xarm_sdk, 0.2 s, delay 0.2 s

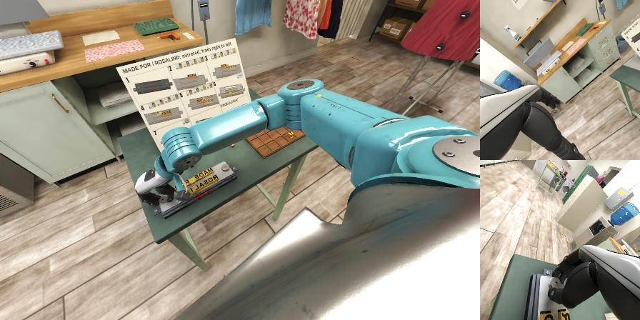R 439 -14 41, -1 -1 -100, 58 82 -1, 18, tips 14 29 123, 23 62 125, 6 62 125. L 504 353 420, 0 0 -100, -100 0 0, 96, tips 15 12 123, 21 -106 124, 4 -106 125. Base. Head -38 52. Camera 119 -46 521, 49 -38 -79, -61 -79 0
right.set_servo_cartesian([439.3, -13.6, 40.8, -179.4, -0.3, 144.8])
right.set_gripper_position(158)
right.move_thumb(14.4, 28.9, 123.5)
right.move_index(23.4, 61.9, 125.0)
right.move_middle(5.9, 61.6, 125.3)
left.set_servo_cartesian([503.9, 352.7, 419.6, 180.0, 0.0, -90.0])
left.set_gripper_position(850)
left.move_thumb(15.2, 12.0, 123.1)
left.move_index(21.2, -105.7, 124.2)
left.move_middle(4.1, -106.2, 125.3)
base.move(0.0, 0.0, 0.0)
head.move(-37.8, 51.9)

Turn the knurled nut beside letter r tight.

right.set_servo_cartesian([439.5, -13.7, 40.7, -179.8, -0.1, 101.4])
right.set_gripper_position(29)
right.move_thumb(15.0, 38.6, 120.8)
right.move_index(22.4, 56.2, 123.2)
right.move_middle(5.7, 54.0, 122.3)
left.set_servo_cartesian([503.5, 352.7, 419.8, 180.0, 0.0, -90.0])
base.move(0.0, -0.1, 0.0)
head.move(-37.7, 51.9)
